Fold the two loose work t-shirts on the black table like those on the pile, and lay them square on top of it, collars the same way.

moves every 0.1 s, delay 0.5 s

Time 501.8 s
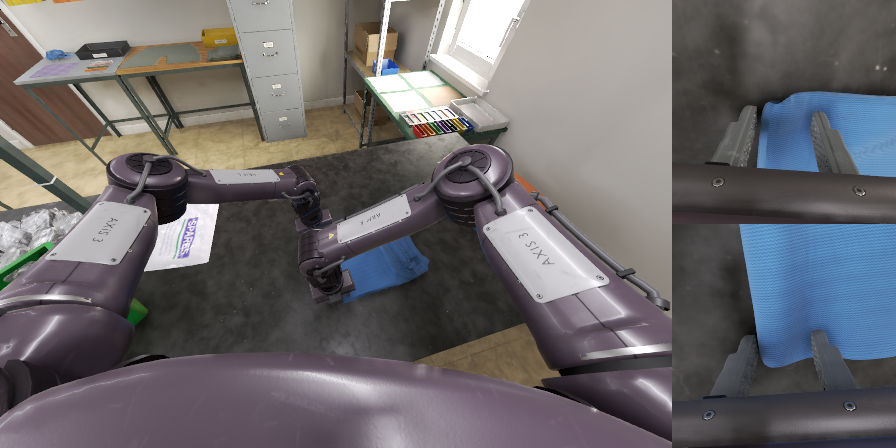C554 R501671305516599505594484529045e548557307 L486671356515599505594484529045e427564312 E504554

R502501499 L501501499
R503501500500500500491 L502501499500500500491
R504501500 L503501499
R504501500500500501486 L504501499500500501486
R502501499 L502501499
R502502499500500500493 L501501499500500501493
R502501500 L502501499
R502501500499500501494 L501502499500500500495
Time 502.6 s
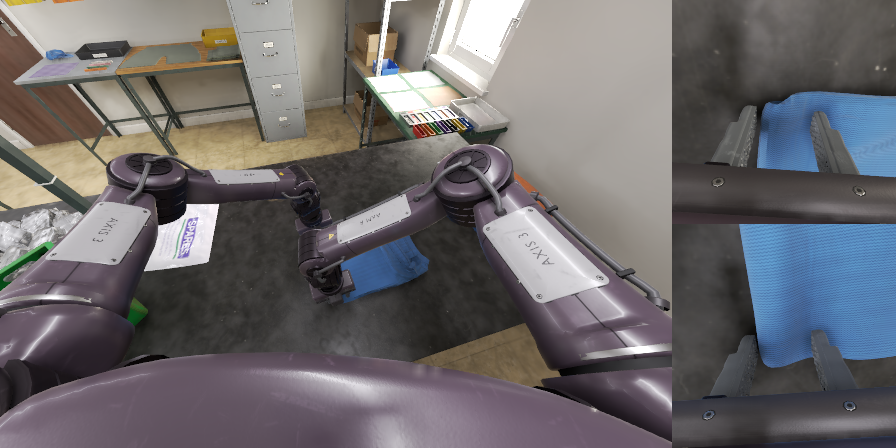C554 R502671305516599505594483529039e548557307 L487671356516599505594484529039e427564312 E504554

R503502500 L501502499
R503502499500500500492 L502502499500500501493
R503501499
R504502500500500500493 L502502499500500500493
hold
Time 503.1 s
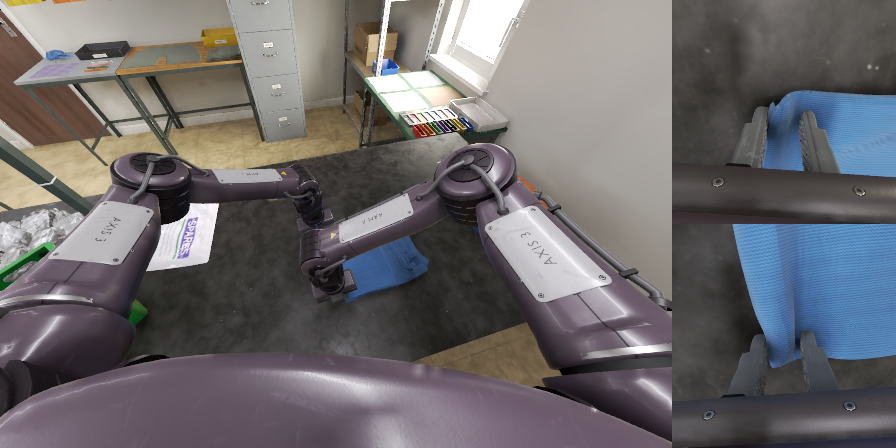C554 R502671306516599505594483529026e548557307 L487671357515599505594484529025e428564312 E504554

R504502500500500500493 L503502499499500501493
R505501500500500500493 L503502499499500501493
R504502500499500500495 L503504498500500500495
R502503500499500500495 L502504498500500500495
L500502498
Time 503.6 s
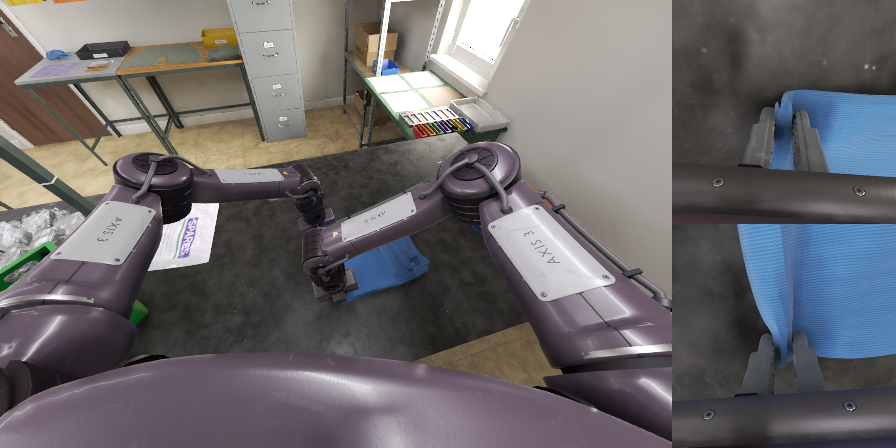C554 R503671306516599505594484529014e550556307 L488671357515599505594484529014e429564312 E504554

hold
hold
hold
hold
hold
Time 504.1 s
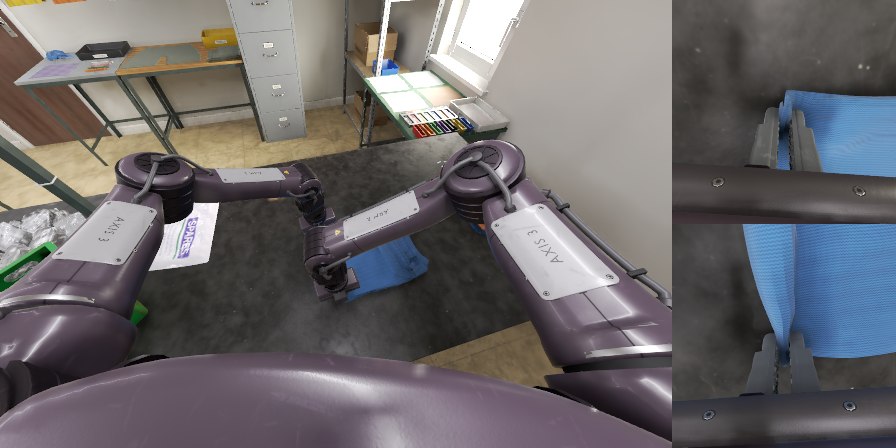C554 R504670306516599505594484530009e550556307 L489671358515599505594484529008e429564313 E504554

hold
R502499500500502501500 L501498499500501501500
R504494500500503502500 L502493500500502502500
R505491500500502502500 L504489500499502502500
R505487500500500502500 L505486500
R505484499500500502500 L505483500500500502500
R504482499 L504482500
R505481500499500501500 L505480500500500502500
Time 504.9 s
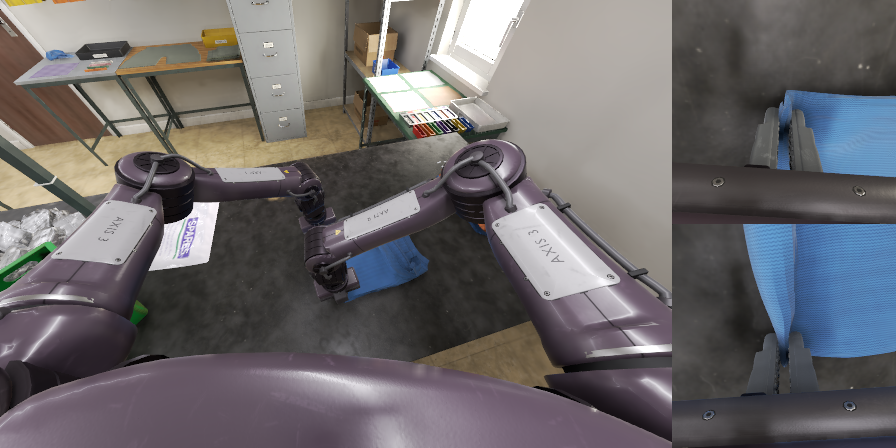C554 R504670306515599504594484529007e551555307 L489670358515599505594484529008e430563313 E504554

R506480501499500502500 L505479500499500502500
R506477501499500503500 L507477501499500502500
R507476501 L507476501499500503500
R508475500499500502500 L507474501
R508473500 L507473500500500502500
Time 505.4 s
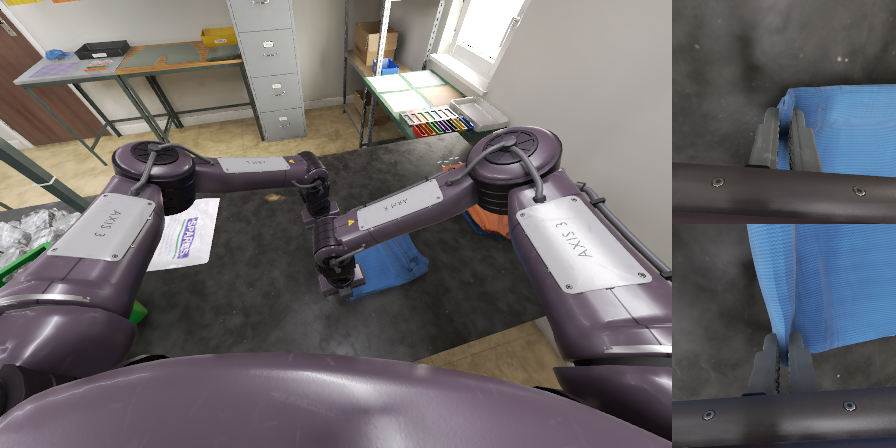C554 R506662306512599504595488527007e557550307 L491662358512599504595488527008e431559313 E504554

R507472500500500502500 L507472500500500502500
R507473500499500502500e517481493 L507472499499500502500
R508473499499500502500 L507472499499499502500
R508473499 L507472499500499502500e514479499
R509473499500499501500 L507473498500499502500e515475498
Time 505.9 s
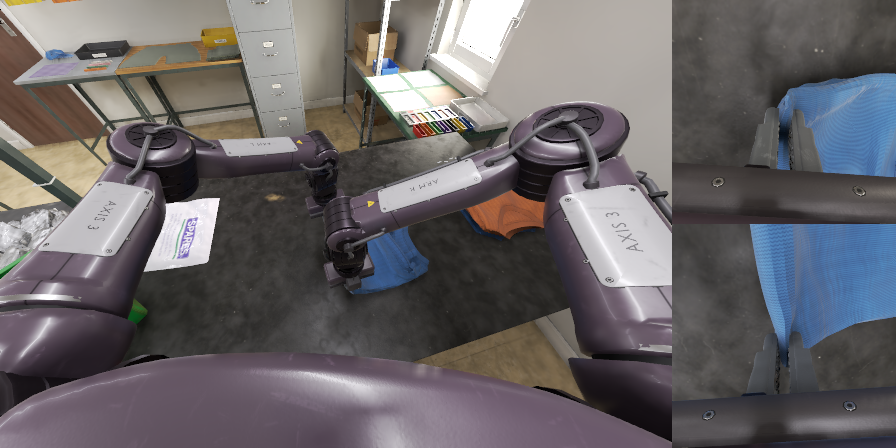C554 R510650307508600502596492528007e567542305 L494650359508600502596492527008e435553314 E504554

R510472500499498501500 L505473498499498502500e514477497
R511473500499497501500 L504473498499496501500e513480497
R511473499500496501500 L504473498500496501500e510478495
R511474499500495501500e516484486 L502474496500495501500e509480495
R511474499499494501500e513477483 L502474495500494501500e508484496
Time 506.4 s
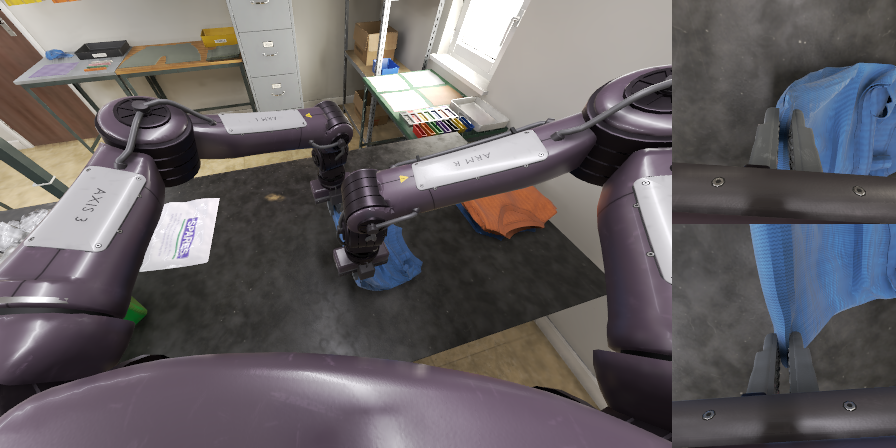C554 R514635308504600501596495528007e576532301 L498635359504600501596496528008e440543314 E504554

R512475500499494501500e512479483 L501474495499494501500e508485495
R512476500500494501500 L501475496499494501500e509483494
R513478500500494500500 L501477496500493501500e508482493
R513478500499493500500 L501479494500493501500e508483493
R512479500499493501500e510488484 L501480494499493501500e506488493
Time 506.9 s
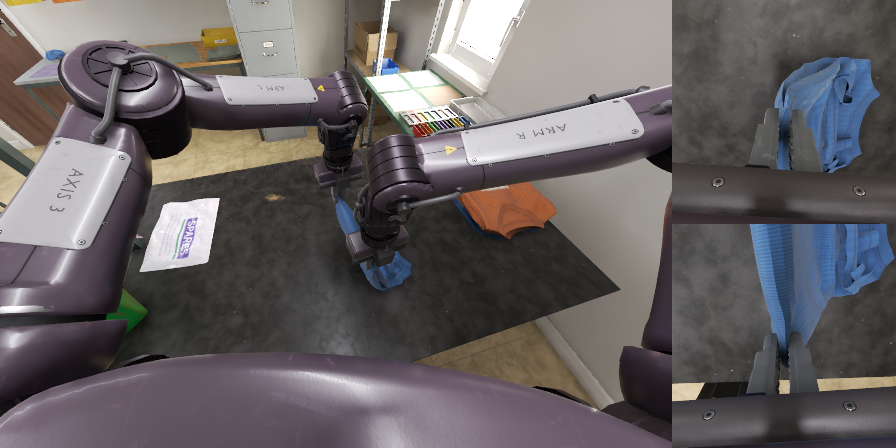C554 R520620308502600501594498534007e586523294 L501620359502600501594498535008e444530311 E504554

R512481500500493501500e508484481 L500481494499493500500e506488494
R512482500500492500500e508487483 L500481492500493501500e505487493
R512482498499492500500 L499481490500492501500e503489494
R513482497499491500500 L499482488500491500500e501488493
R514482497500490500500 L499483486499490500500e500486491
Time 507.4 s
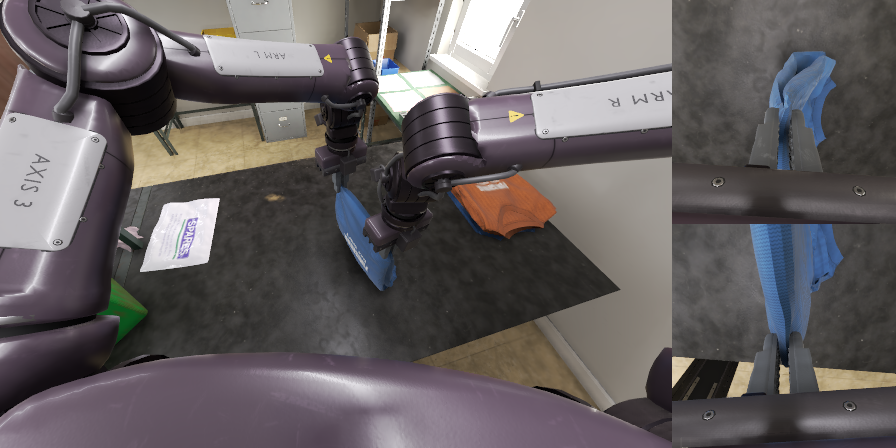C554 R527608309500600500589500546007e593515286 L502608357500600500589500546008e446520308 E504554

R514483497500489500500e508491482 L498483484499489501500e500485491
R514483496500489501500e506488480 L498483483500489501500e498486491
R514484495499489500500e506491482 L498484481500489500500e496488493
R514485495499488500500e506496486 L498485479499488500500e495489492
R513487496500488500500 L498487479499488500500e496489491
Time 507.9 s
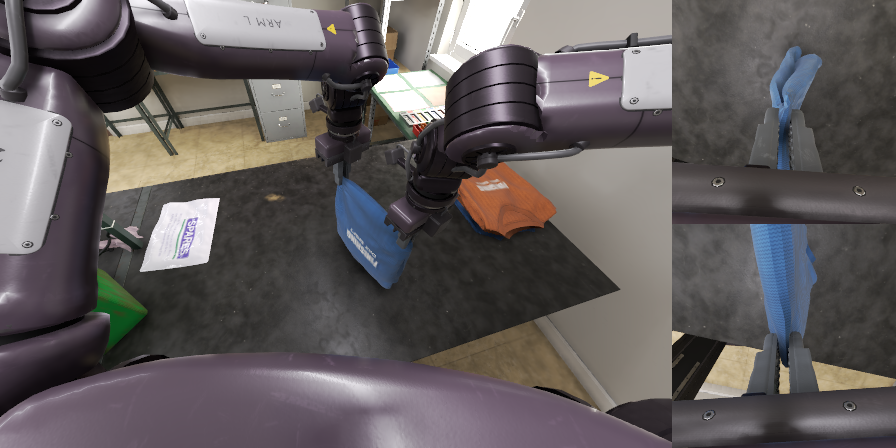C554 R535596309499600499580501560007e600508274 L502596352499600500580501560008e446511303 E504554

R513488496500488500500 L499488479499488501500e495491493
R512490495499488500500 L499489477499488501500e495492493
R512492495499489500500 L499491477499488500500e495491492
R511493494499489500500 L500493477499489500500e495494494
R510494494500489500500 L500494477499489501500e495497497
